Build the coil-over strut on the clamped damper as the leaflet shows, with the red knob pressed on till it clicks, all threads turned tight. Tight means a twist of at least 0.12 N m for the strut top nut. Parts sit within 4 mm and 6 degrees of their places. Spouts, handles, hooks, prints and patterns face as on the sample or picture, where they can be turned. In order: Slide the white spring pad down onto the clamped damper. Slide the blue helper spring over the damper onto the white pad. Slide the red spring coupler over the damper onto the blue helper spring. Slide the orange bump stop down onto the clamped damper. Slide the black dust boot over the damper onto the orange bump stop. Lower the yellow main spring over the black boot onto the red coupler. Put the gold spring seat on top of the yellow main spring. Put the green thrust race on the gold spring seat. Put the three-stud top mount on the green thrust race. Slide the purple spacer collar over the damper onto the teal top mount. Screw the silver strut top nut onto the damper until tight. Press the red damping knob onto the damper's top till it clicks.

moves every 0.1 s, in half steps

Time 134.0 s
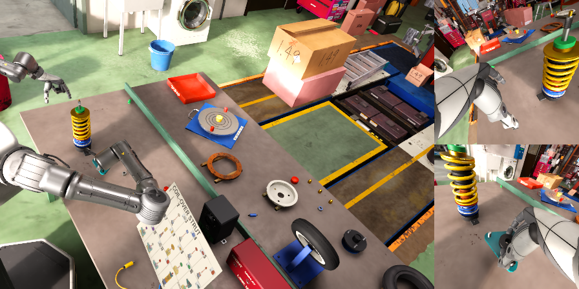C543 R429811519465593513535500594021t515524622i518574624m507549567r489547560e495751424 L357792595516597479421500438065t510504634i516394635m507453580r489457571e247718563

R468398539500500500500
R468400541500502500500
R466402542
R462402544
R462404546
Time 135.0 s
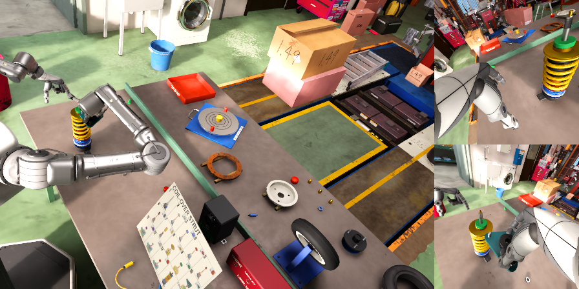C543 R410767543465593514537500593021t515524622i518574624m507549567r489547560e489735466 L356792595516597479421500438065t510504634i516394635m507453580r489457571e247718563

R440448568
R442464568
R446478562502502500500
R455492553
R464500542
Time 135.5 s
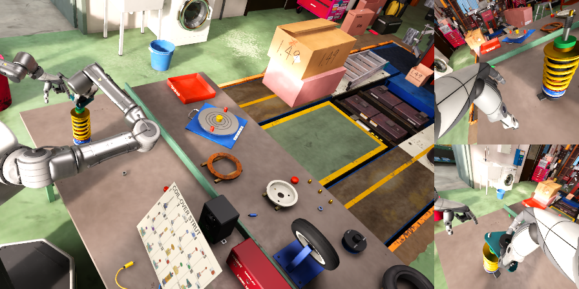C543 R395758562466593514538501593021t515524622i518574624m507549567r489547560e476730488 L356792595516597479421500438065t510504634i516394635m507453580r489457571e247718563

R475502531
R484502518
R493502507
R498500500
hold
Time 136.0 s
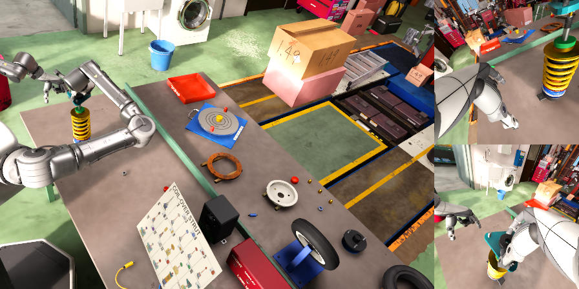C543 R391759567465593514538500592021t515524622i518574624m507549567r489547560e472731492 L356792595516597479421500438065t510504634i516394635m507453580r489457571e247718563

hold
hold
hold
hold
R503494494
